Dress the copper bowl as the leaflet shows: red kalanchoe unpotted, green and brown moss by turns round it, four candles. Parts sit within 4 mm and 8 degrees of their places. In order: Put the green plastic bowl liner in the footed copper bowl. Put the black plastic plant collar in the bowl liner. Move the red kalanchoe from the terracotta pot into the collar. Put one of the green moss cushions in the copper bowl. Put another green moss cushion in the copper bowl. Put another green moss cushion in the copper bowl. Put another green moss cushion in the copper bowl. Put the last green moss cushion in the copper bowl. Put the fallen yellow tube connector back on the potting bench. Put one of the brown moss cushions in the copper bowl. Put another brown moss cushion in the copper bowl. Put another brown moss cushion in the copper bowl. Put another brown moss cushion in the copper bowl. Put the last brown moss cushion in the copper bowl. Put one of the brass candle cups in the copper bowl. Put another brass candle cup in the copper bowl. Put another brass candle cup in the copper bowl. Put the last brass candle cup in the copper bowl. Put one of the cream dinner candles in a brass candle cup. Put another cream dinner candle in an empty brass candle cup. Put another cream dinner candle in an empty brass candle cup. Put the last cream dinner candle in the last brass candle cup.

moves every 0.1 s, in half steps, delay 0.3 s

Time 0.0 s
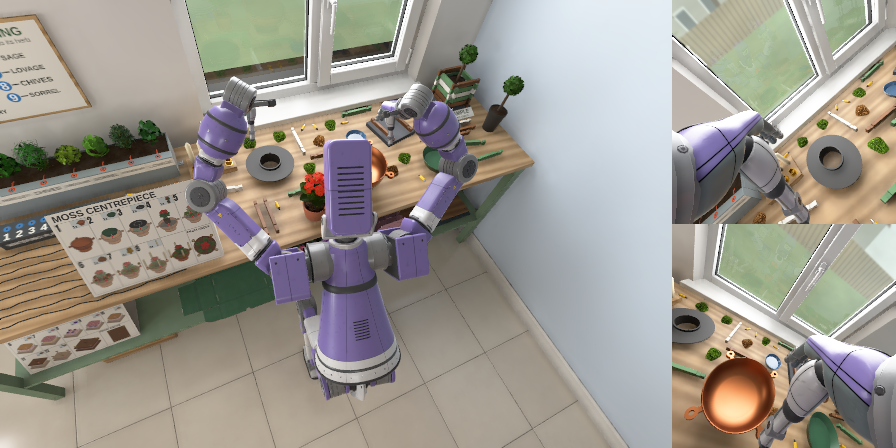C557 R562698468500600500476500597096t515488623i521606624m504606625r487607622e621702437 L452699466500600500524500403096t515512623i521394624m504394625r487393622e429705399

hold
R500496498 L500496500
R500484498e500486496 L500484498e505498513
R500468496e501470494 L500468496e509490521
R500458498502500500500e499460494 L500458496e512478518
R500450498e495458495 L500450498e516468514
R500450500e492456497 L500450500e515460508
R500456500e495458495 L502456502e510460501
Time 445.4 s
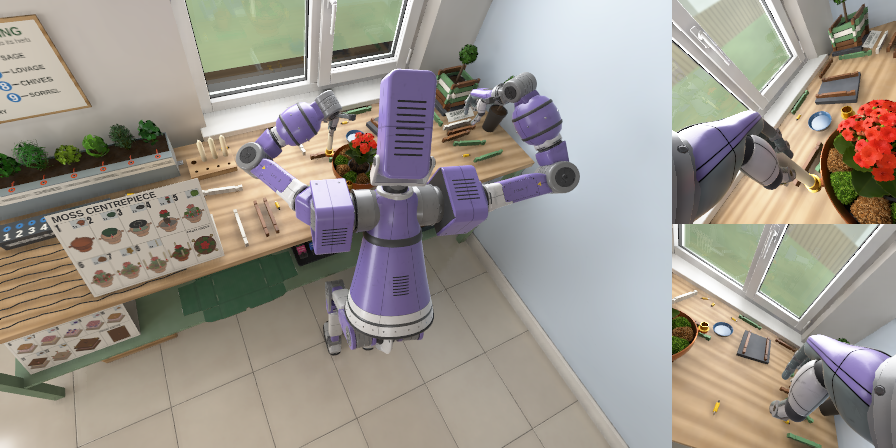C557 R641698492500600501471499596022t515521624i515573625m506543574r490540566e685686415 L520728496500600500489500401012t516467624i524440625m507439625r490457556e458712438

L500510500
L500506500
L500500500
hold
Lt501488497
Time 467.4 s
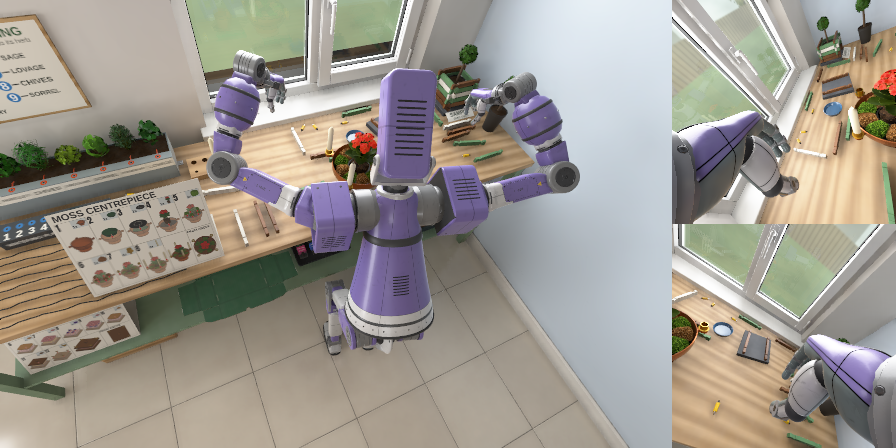C557 R641698492500600501471499596022t515521624i515573625m506543574r490540566e685686415 L469698492501600499466500406038t515480625i524427625m507426625r490460566e443696415

L439500522500462502500
L441500522500464500500
L439500522502462500500
L439500522502462502500
L439500522500464502500
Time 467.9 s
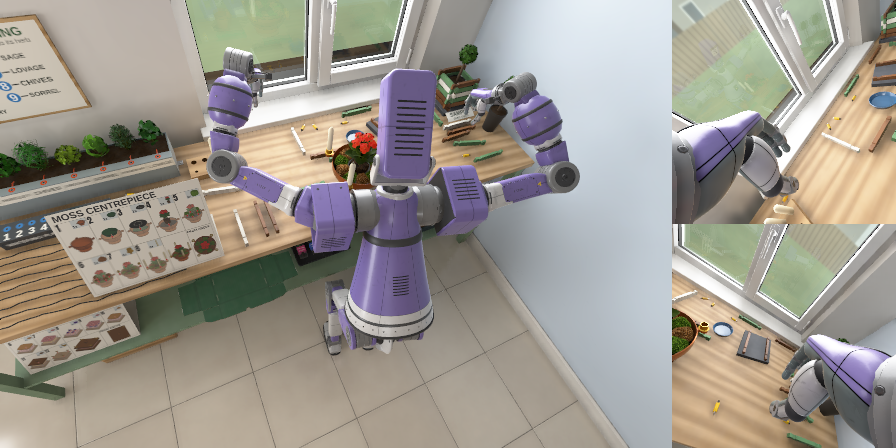C557 R641698492500600501471499596022t515521624i515573625m506543574r490540566e685686415 L452698497500600499500499400038t515480625i524427625m507426625r490460566e443695415

L439500524500464502500
L441500524500462502500
L441504522500462502500
L441510518502462502500
L444528512502464502500e504500508
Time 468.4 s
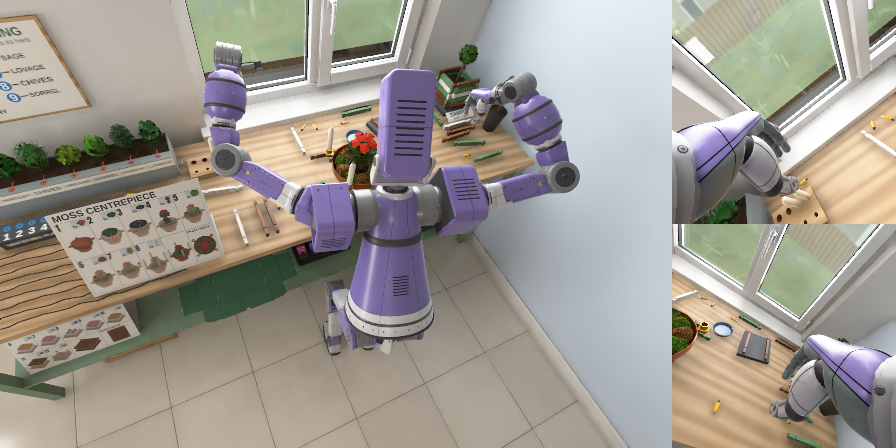C557 R641698492500600501471499596022t515521624i515573625m506543574r490540566e685686415 L435698504500600499535499406038t515480625i524427625m507426625r490460566e446693419

L448548506500464502500e498508496
L450570496500464500500
L454588490502464500500
L454598488500464502500
L456598487500464502500
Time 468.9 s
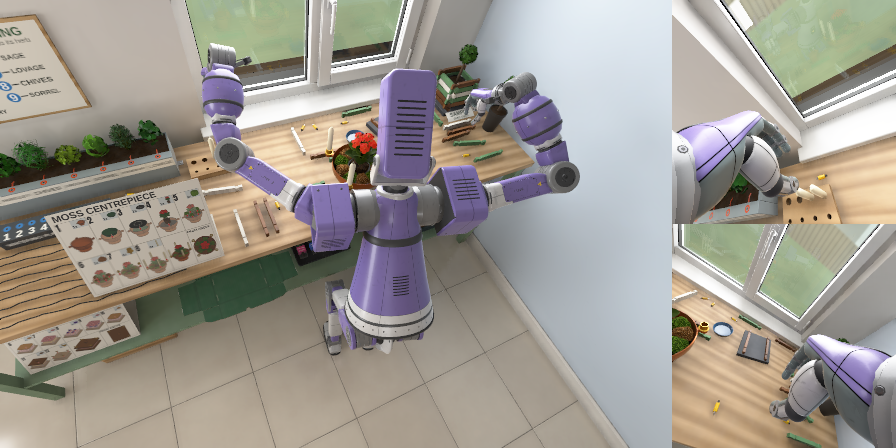C557 R641698492500600501471499596022t515521624i515573625m506543574r490540566e685686415 L420706507500600499565500424038t515480625i524427625m507426625r490460566e448692423

L458598487500464500500
L458596487500466500500
L462584489500470500500
L472562491502478500500
L486534496500488502500
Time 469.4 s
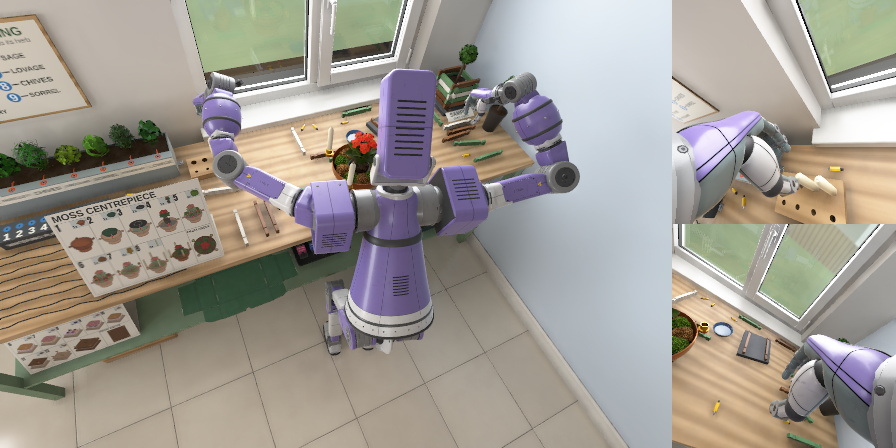C557 R641698492500600501471499596022t515521624i515573625m506543574r490540566e685686415 L408733503500600499587500451038t515480625i524427625m507426625r490460566e445702420

L496512498500496502500
hold
L500500500500500500500
hold
L500502500
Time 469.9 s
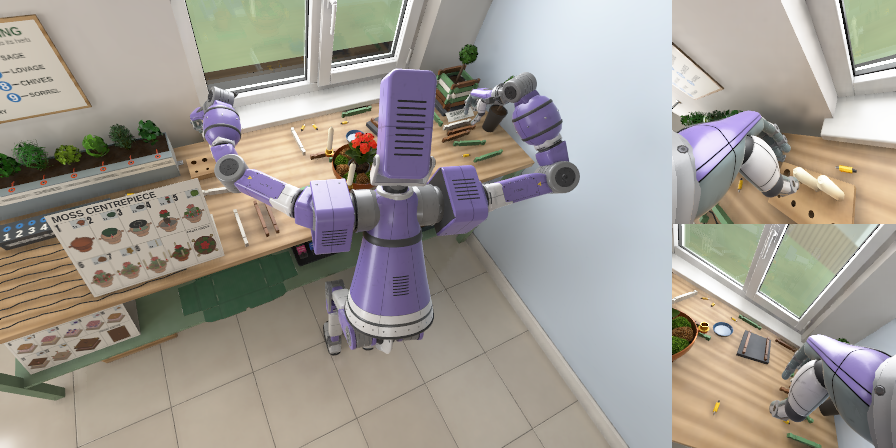C557 R641698492500600501471499596022t515521624i515573625m506543574r490540566e685686415 L403744502499600500593500464038t515480625i524427625m507426625r490460566e445707420

L500530500
L500562498e496514494
L500572498
L500562500
L500538500
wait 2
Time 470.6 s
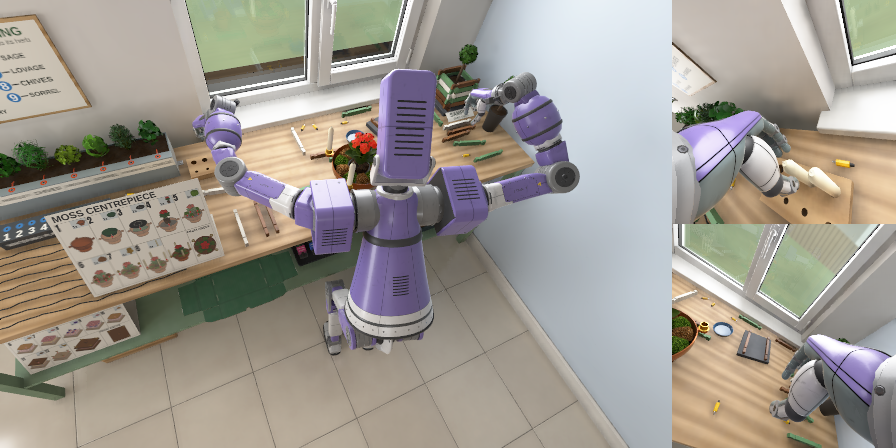C557 R641698492500600501471499596022t515521624i515573625m506543574r490540566e685686415 L403755501500600500593500464038t515480625i524427625m507426625r490460566e445710419

hold
L500500500t500497500i500502500m500503500
Lt500494500i500505500m500505500
Lm500505500
Lt499495500i500505500m500505500
Lt499495500i500505500m500505500
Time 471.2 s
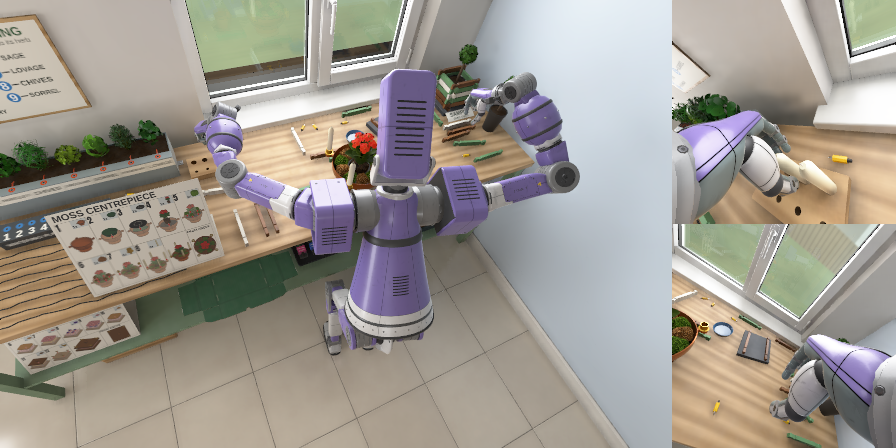C557 R641698492500600501471499596022t515521624i515573625m506543574r490540566e685686415 L403759501500600500593500464035t516478625i524428625m507427625r490460566e445712419

Lt500495500i500505500m500506500
Lt500495500i500505500m500506500
Lt500495500i500505500m500506500
Lt500495500i500505500m500506500
Lt500500499i500505500m500500499
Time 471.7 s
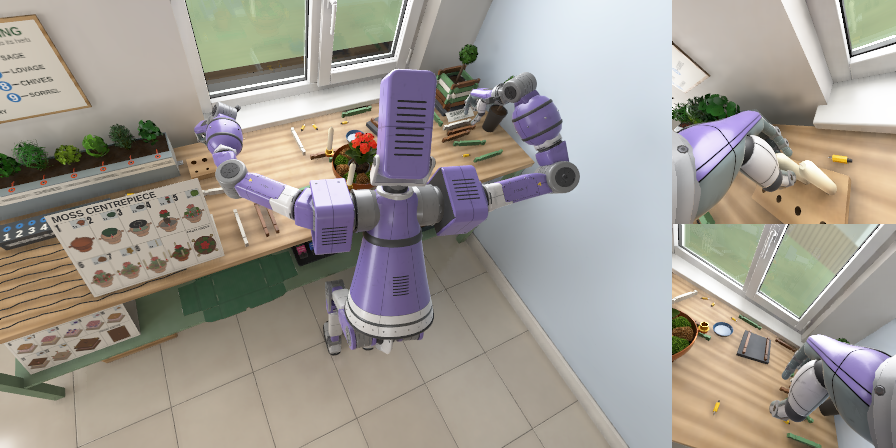C557 R641698492500600501471499596022t515521624i515573625m506543574r490540566e685686415 L403759501500600500593500464019t515470625i524436625m507436626r490460566e445712419

Lt500496499i499501500m499503499
Lt501490497i499502499m499504498r500500499
Lt501487497m499506498r500500497
Lt501489497i499504498m500505498
Lr500500497
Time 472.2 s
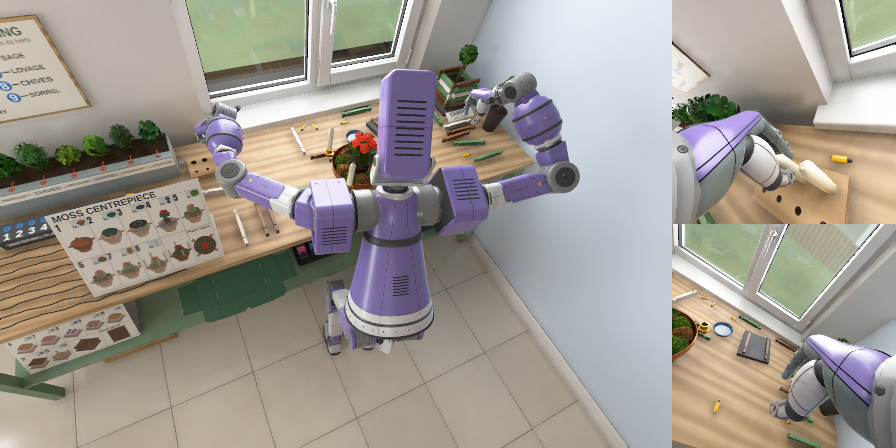C557 R641698492500600501471499596022t515521624i515573625m506543574r490540566e685686415 L403759501500600500593500464015t515469625i524440626m506439626r490460566e445712419

Lr500500497
hold
Lr500500497
hold
L500496500r500499497
L500476500
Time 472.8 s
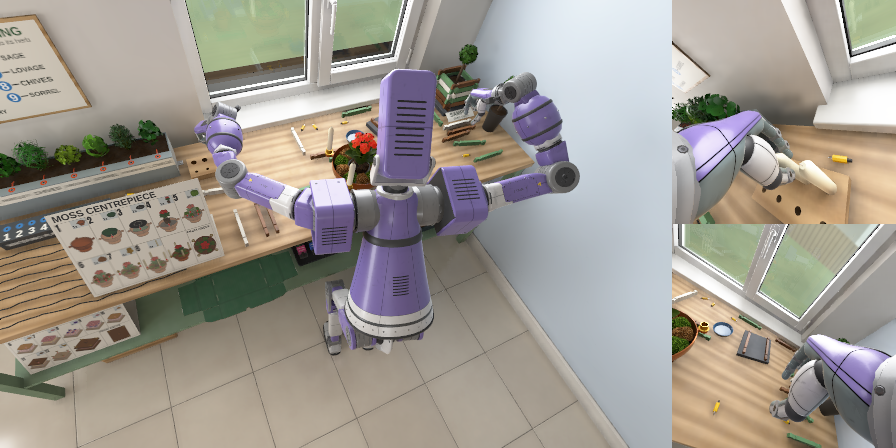C557 R641698492500600501471499596022t515521624i515573625m506543574r490540566e685686415 L403759501500600500593500464013t515467625i524440625m506439626r490460561e445712419

L500452500
L500436500t500491498r500499499
L502434500500500498500
L506426500
L508414500500502500500
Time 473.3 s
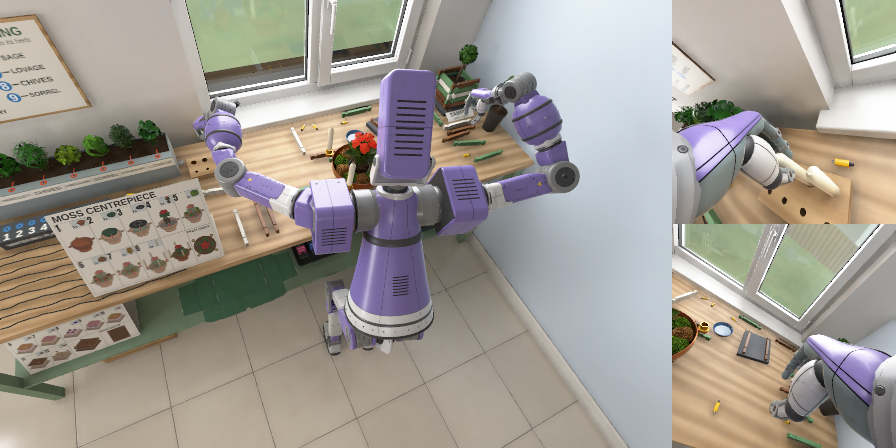C557 R641698492500600501471499596022t515521624i515573625m506543574r490540566e685686415 L403752501500600500593500464013t515467625i524440625m506439626r490459557e445710419

L512404502
L518402503498504500500e509456516
L528406503498506500500
L540422501500510500500
L560444504500514500500
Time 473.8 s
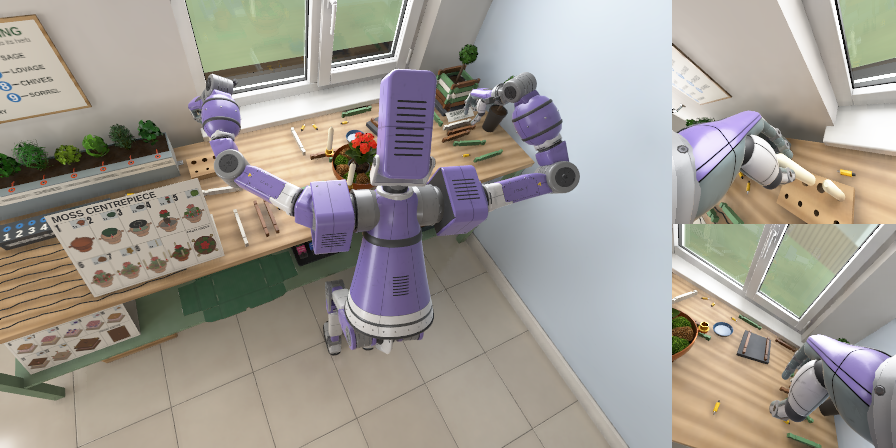C557 R641698492500600501471499596022t515521624i515573625m506543574r490540566e685686415 L405729502500600500593500462013t515468625i523440625m506439626r490458557e446703421

L576466507500518500500
L590486509500522500500t500489497m500506498r500499499
L602496509500524498500t500488496e496502494
L610500508498526498500t500487496i499505499m500507497
L606500508498524498500
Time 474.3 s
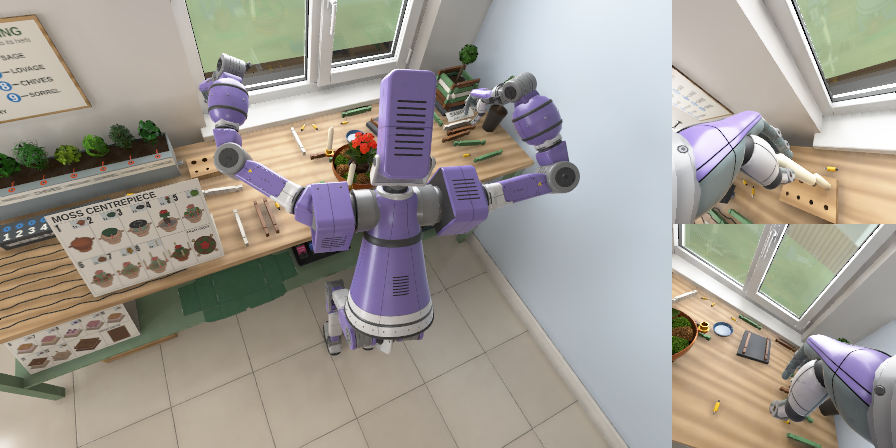C557 R641698492500600501471499596022t515521624i515573625m506543574r490540566e685686415 L420713503500600500587501451013t515468625i523440625m506439626r490458557e447696422

L608502510500526498500
L608502510500526498500m499508497
L608500508500526500500e513498522
L608500508500524500500e515494525
L606500510498524498500t501489497m500507497
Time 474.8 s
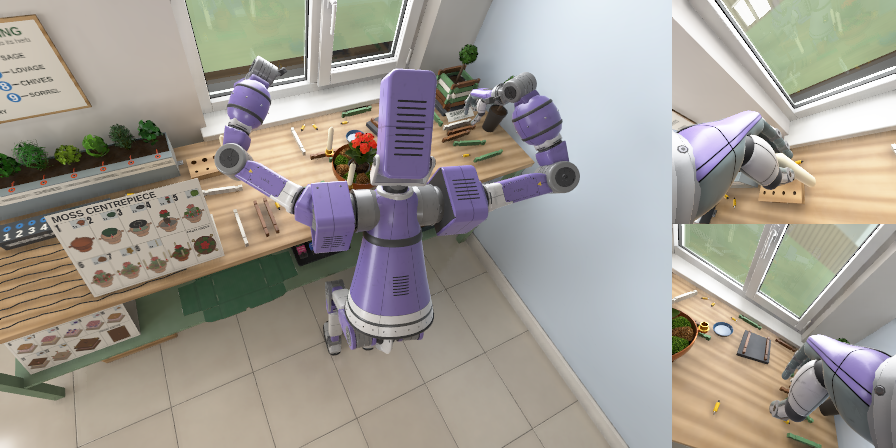C557 R641698492500600501471499596022t515521624i515573625m506543574r490540566e685686415 L449713505500600500573500432013t514467625i523440625m507439626r490457556e447698423

L606500510498526498500t501488496m500508497
L608498510500526498500t501490497m500507497
L604500507500524498500t501491497i500504498m500506497
L608500508500526500500t501491498i500504499e535492539
L608500508500526500500i500503499m500506498
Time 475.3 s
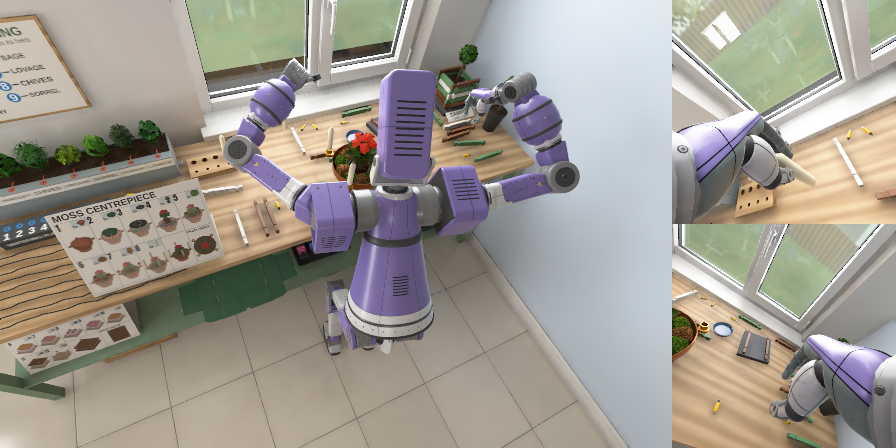C557 R641698492500600501471499596022t515521624i515573625m506543574r490540566e685686415 L479713508500600500555500416013t514467625i523440625m506439626r490457556e452697431

L608500510500526498500
L604502510500524498500
L606498508500524500500
L606498508500524500500e553492540
L608500510500526500500e557488538
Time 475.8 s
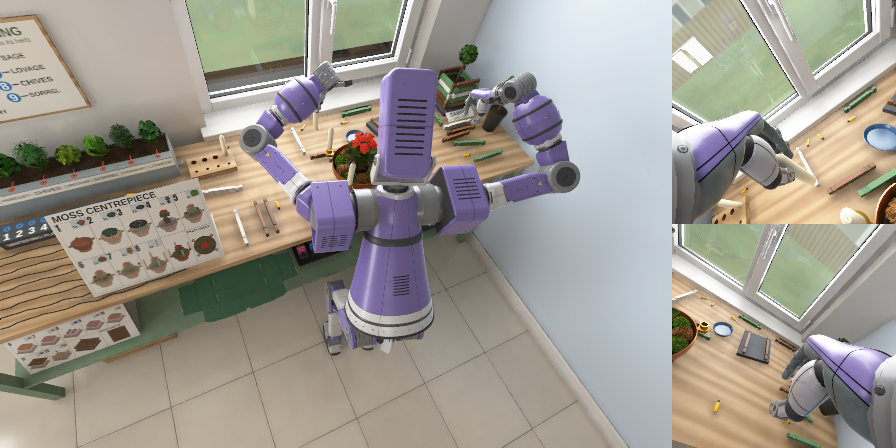C557 R641698492500600501471499596022t515521624i515573625m506543574r490540566e685685415 L508713510500600500533500406013t514468625i524440625m507439626r490457556e462697442

L606500508500526500500e557492534
L604498508500524498500e561494532
L604502508500524498500e565494530
L604506509502524500500
L596514507502522500500t502489497i499504499
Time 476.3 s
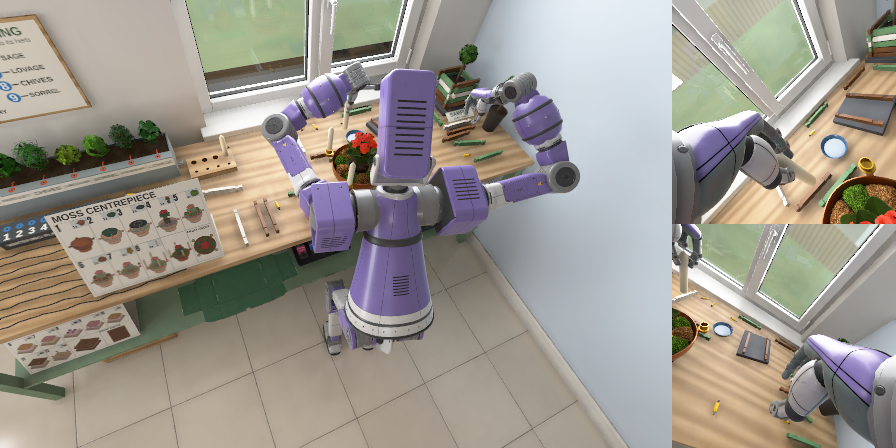C557 R641697492500600501471499596022t515521624i515573625m506543574r490540566e685685415 L537713513500600500510500401013t514468625i524440625m507439626r490457556e477694453

L574530504500518498500t502488497m499507497
L546538504500512498500t502487496i499505498m499508497
L520528503t501489497m499507497
Lt501491498i499504499m500506498
hold
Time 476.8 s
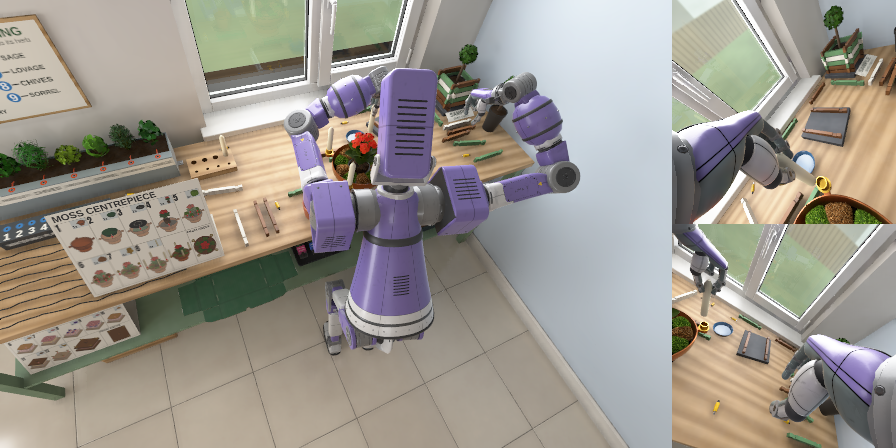C557 R641698492500600501471499596022t515521624i515573625m506543574r490540566e685685415 L561717514500600499491499400013t515467625i524440625m506439626r490457556e494695460

Lt500491497
L500500500
L498510498
L498520496
L498520498
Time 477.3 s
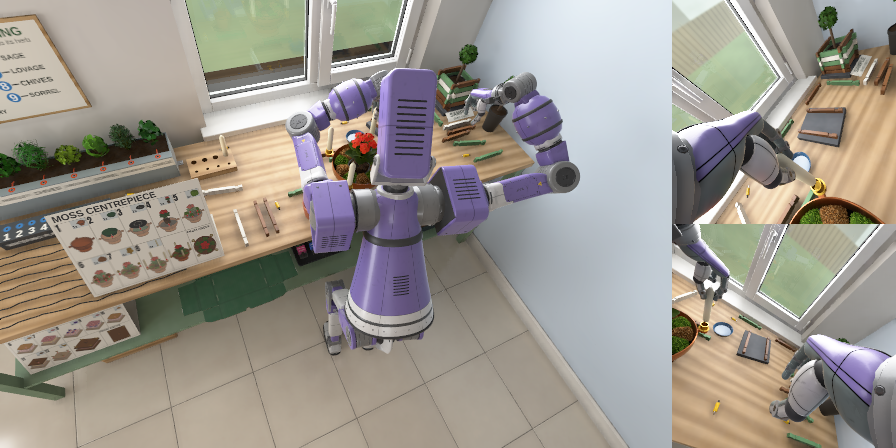C557 R641698492500600501471499596022t515521624i515573625m506543574r490540566e685686415 L563720515500600500490500401013t515468625i524440626m507439626r490457556e495697460

L498516500
L498510500
hold
hold
hold
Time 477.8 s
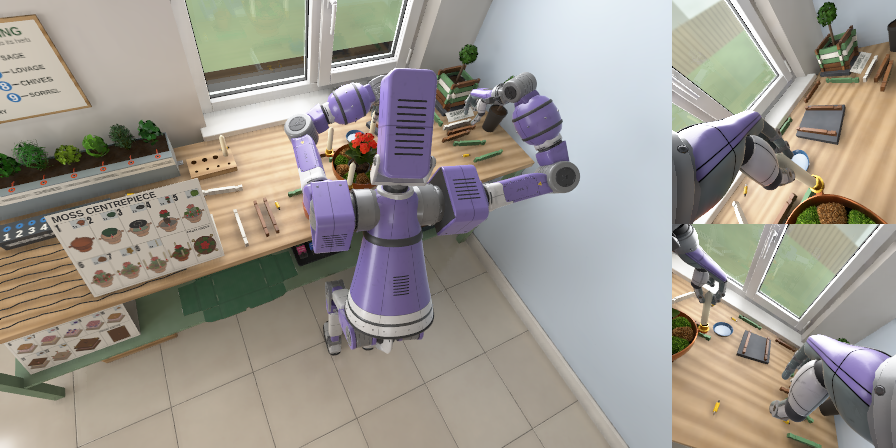C557 R641698492500600501471499596022t515521624i515573625m506543574r490540566e685686415 L562724514500600500490500401013t515468625i524440626m507439626r490457556e494700460

L502498500
L504500502
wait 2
L500504500
L500508500
L500510500
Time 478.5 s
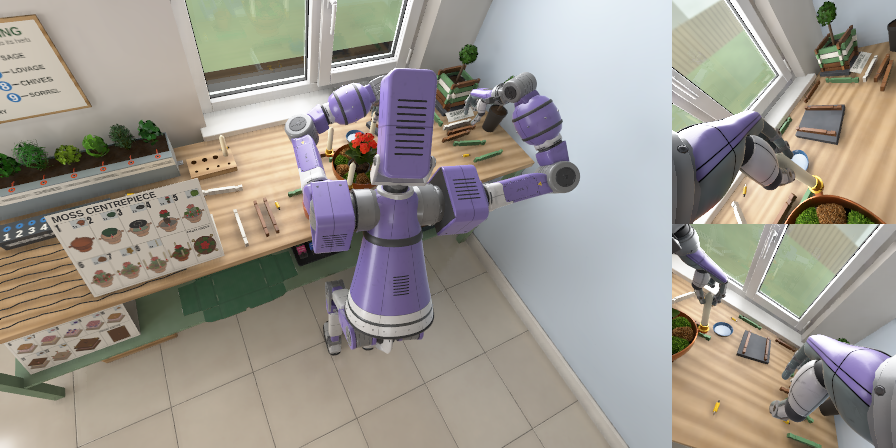C557 R641698492500600501471499596022t515521624i515573625m506543574r490540566e685686415 L563724515500600500490500401013t515468625i524440626m507439626r490457556e494700460

L500512500
L498512500
L498512500
L500510500
L502510500
